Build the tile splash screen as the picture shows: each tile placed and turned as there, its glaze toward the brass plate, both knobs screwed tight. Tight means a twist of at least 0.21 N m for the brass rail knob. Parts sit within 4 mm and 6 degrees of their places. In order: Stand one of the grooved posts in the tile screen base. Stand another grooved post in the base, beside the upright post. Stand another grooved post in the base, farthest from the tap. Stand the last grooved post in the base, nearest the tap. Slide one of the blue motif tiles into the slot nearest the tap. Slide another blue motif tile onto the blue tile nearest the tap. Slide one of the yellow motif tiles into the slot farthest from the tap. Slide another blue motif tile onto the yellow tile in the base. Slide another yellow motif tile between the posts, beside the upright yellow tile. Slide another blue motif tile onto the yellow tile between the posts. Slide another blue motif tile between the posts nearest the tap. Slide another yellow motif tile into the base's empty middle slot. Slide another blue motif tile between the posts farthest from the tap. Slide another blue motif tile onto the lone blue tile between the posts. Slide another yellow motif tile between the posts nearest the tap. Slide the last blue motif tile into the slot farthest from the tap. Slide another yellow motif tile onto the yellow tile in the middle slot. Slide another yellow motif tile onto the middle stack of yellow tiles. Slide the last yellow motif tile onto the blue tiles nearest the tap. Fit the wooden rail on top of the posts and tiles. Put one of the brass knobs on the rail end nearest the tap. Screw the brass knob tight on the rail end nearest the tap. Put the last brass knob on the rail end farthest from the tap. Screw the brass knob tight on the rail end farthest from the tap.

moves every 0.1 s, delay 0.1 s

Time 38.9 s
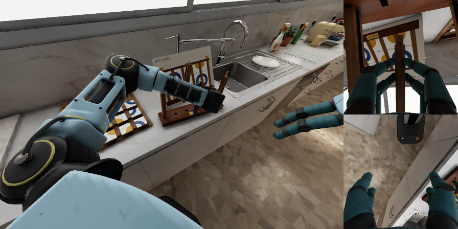C549 R579555278500600500415500553112t519434631i519566631m481566631r481434631e609511208 L522595370468540586405487471013t519513630i519484631m481486630r481512630e464547332 E532549

L510541491516495496500e532532489
L503529496511496497500e522522491
hold
L499507499
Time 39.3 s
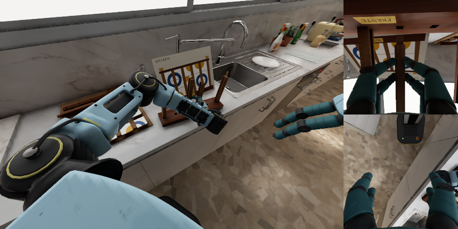C549 R579555278500600500415500553112t519434631i519566631m481566631r481434631e609511208 L526607367465526590407496465013t519513630i519484631m481486630r481512630e477559328 E532549

hold
hold
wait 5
L498499500
hold
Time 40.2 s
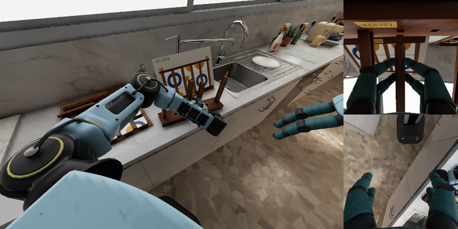C549 R579556278500600500415500553112t519434631i519566631m481566631r481434631e609511208 L526609367464525590407498464013t519513630i519484631m481486630r481512630e478560328 E532549

hold
L498500500
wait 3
L499500499
L499501499
L499503499500501500500
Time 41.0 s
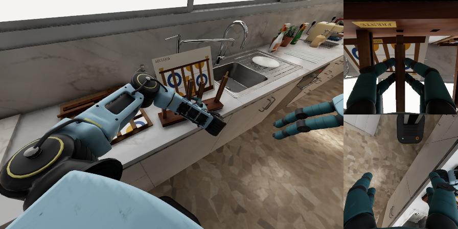C549 R579556278500600500415500553112t519434631i519566631m481566631r481434631e609511208 L526609367464525590407498464013t519513630i519484631m481486630r481512630e478560328 E532549

L498504499
L498505499t500475487r500465477
L499505499
L499506499
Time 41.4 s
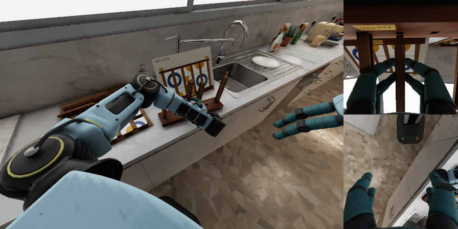C549 R579556278500600500415500553112t519434631i519566631m481566631r481434631e609511208 L526610367465525590407498464013t519513630i519484631m481486630r481512630e478560328 E532549

L499506499
L499507499
L499507499
L499507499
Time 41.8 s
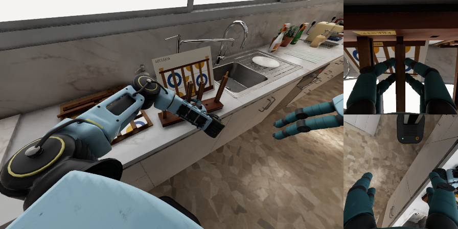C549 R579556278500600500415500553112t519434631i519566631m481566631r481434631e609511208 L526612367465525590406498465013t519513630i519484631m481487630r481512630e478562328 E532549

L499507499
L499507499i500541469
L499506499
L499506499
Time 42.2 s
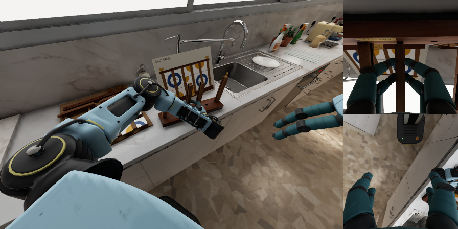C549 R579556278500600500415500553112t519434631i519566631m481566631r481434631e609511208 L526614367465525590406498465013t519513630i519484631m481487630r481512630e479563327 E532549

L499505499
hold
hold
hold
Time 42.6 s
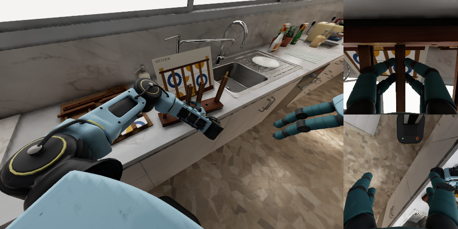C549 R579556278500600500415500553112t519434631i519566631m481566631r481434631e609511208 L526616367465524590407498464013t519513630i519484630m481487630r481512630e479564327 E532549

hold
L499500500500500500500
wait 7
Lt500481491i500532481m500529483r500474485
Lt500494498i500510496m500509496r500492497
Lt500501500i500499500m500499500r500501500
Lt500503500i500497500m500497500r500503500
Lt500506500i500495500m500495500r500505500
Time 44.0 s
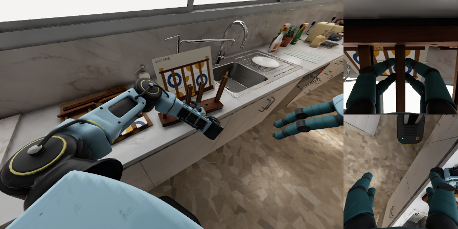C549 R579556278500600500415500553112t519434631i519566631m481566631r481434631e609511209 L526616367465524590407498464017t519515631i519482631m481485630r481514630e479564327 E532549

Lt500509500i500492500m500491500r500509500
Lr500509500
Lt500504500i500497500m500495500r500506500
L499498498
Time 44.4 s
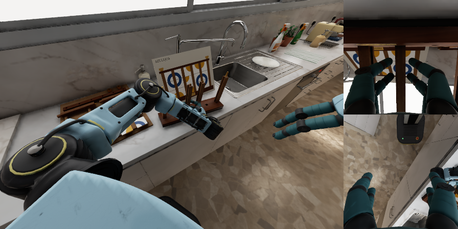C549 R579556278500600500415500553112t519434631i519566631m481566631r481434631e609511208 L526616367465524590407498464033t519524631i519475631m481477630r481523630e479564327 E532549

L501498492i500501500
L504497486
L507494478e511496496
L509492475e519486494
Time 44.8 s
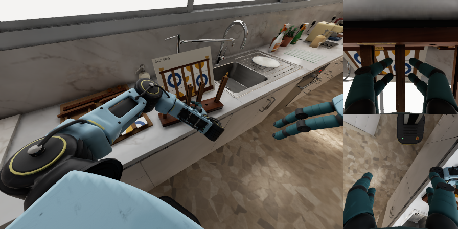C549 R579556278500600500415500553112t519434631i519566631m481566631r481434631e609511208 L527616365465524590407498465033t519524631i519475631m481476630r481524630e480564326 E532549

L507492480e516485495
Le512490496
hold
hold
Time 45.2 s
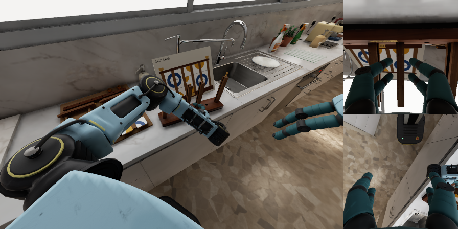C549 R579556278500600500415500553112t519434631i519566631m481566631r481434631e609511208 L529614359465524591406498465032t519524631i519476631m481476630r481524630e484561325 E532549

Lm500500501
hold
L493499495496501501500
L485499488490504503500
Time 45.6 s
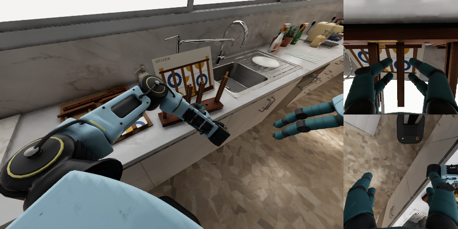C549 R579556278500600500415500553112t519434631i519566631m481566631r481434631e609511208 L529614359465524590407498464032t519524631i519476631m481476631r481524630e485560325 E532549

L476498479482506506500r500500501
L469497470475509508500e465477515
L462496464468510510500e456474516
Re500500501 L455495461462512511500e444473514
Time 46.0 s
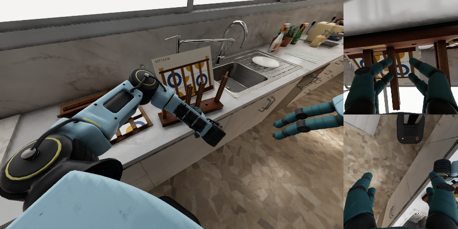C549 R579556278500600500415500553112t519434631i519566631m481566631r481434631e609511208 L523614354469536588405488471032t519524631i519476631m481476631r481525631e477557328 E532549

L447495463458513511500e430476511
L439495468456514510500
L429495476455515509500
L420495484455516508500
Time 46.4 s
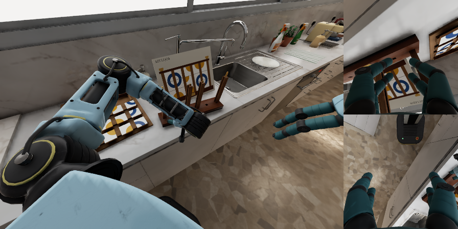C549 R579556278500600500415500553112t519434631i519566631m481566631r481434631e609511208 L506613341475571566405468498032t519524631i519476631m481476631r481524631e457549333 E532549

L413495493457516506500
L409496501461516504500
L408496508465516502500
L407497513470515501500
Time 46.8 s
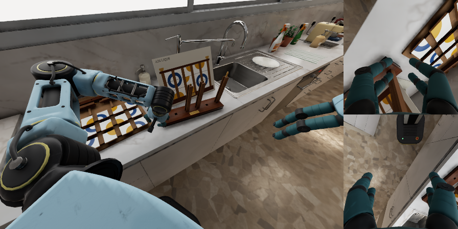C549 R579556278500600500415500553112t519434631i519566631m481566631r481434631e610511208 L480612339478592533410468530032t519524631i519476631m481476631r481524631e421547324 E532549

L407497517474515501500
L407498520478515501500
L407498522481515501500e469518449
L407498523484514500500e478516458
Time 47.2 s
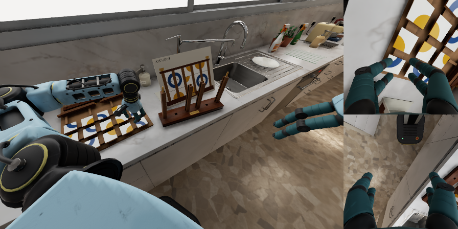C549 R579556278500600500415500553112t519434631i519566631m481566631r481434631e610511209 L451611345481598509417480553032t519524631i519476631m481476631r481524631e398554302 E532549

L407498523486514500500e486513469
L407498523488514500500e491508478
L407498523490514500500e495504487
L407498522492514500500e497501492
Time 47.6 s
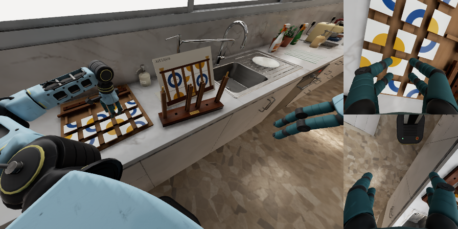C549 R579556278500600500415500553112t519434631i519566631m481566631r481434631e610511209 L423611353483599496427490567032t519524631i519476631m481476631r481524631e392558290 E532549

L409498521494514500500e499499498
L411498518495514501500e501497504
L419498515496513501500e503497508
L428498511497512501500
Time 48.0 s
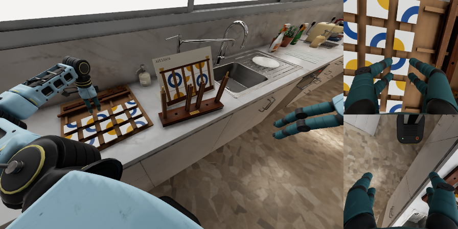C549 R579556278500600500415500553112t519434631i519566631m481566631r481434631e610511208 L395610360484598491438497578032t519524631i519476631m481476631r481524631e391558289 E532549

L442499507497510502500
L456499504497508502500
L470499501
L484498500499503502500
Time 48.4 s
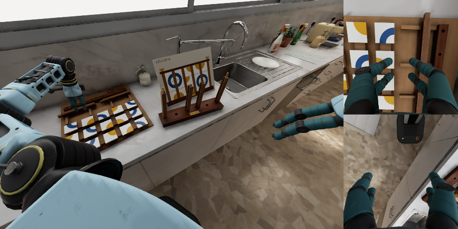C549 R579556278500600500415500553112t519434631i519566631m481566631r481434631e610511208 L377611363483598488446501584032t519524631i519476631m481476631r481524631e392558292 E532549

hold
hold
L499499499
hold
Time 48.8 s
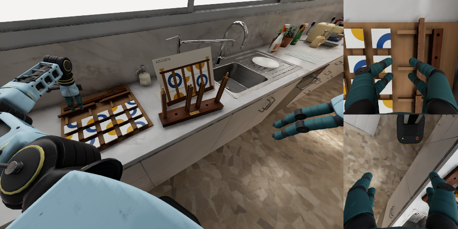C549 R579556278500600500415500553112t519434631i519566631m481566631r481434631e610511208 L374611363481598488448500585032t519524631i519476631m481476631r481524631e393557293 E532549

hold
B500501500
B498510501
B494523502
B491536503
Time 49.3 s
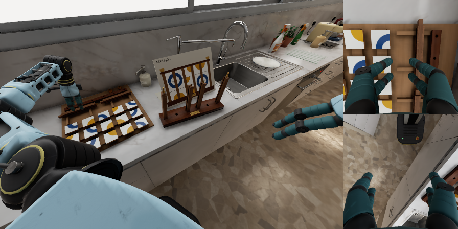C549 R579557278499600500415500553112t519434631i519566631m481566631r481434631e609511209 L373610363481597488448500585032t519524631i519476631m481476631r481524631e392557293 E532549

B490541503
B491537503
B494526502
hold
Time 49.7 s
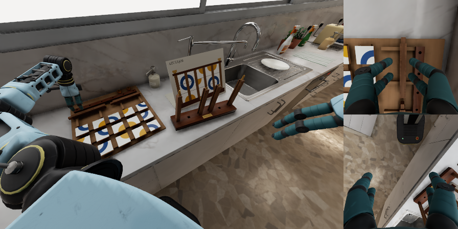C549 R579556278501600500415501553112t519434631i519566631m481566631r481434631e614511207 L374612363482598488448501585032t519524631i519476631m481476631r481524631e397557292 E532549

hold
hold
hold
hold
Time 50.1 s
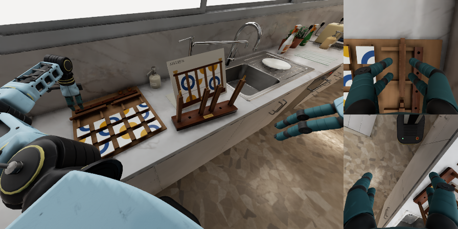C549 R580557278499600500415499553112t519434631i519566631m481566631r481434631e609512208 L374610363481597488448500585032t519524631i519476631m481476631r481524631e391557293 E532549

hold
hold
hold
hold
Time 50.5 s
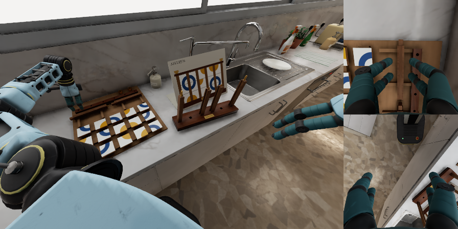C549 R579556278500600500415500553112t519434631i519566631m481566631r481434631e611511208 L374611363482598488448501585032t519524631i519476631m481476631r481524631e394557293 E532549

hold
hold
hold
L498506499
